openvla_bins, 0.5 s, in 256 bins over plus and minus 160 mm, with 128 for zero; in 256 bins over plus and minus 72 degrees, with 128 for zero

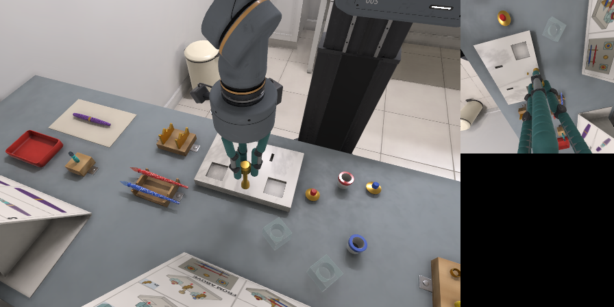R 31 29 539, 6 60 80, 16 78 -60, 24. Camera 571, -6 -60 -80

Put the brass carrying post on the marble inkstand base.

128 112 143 128 122 120 32
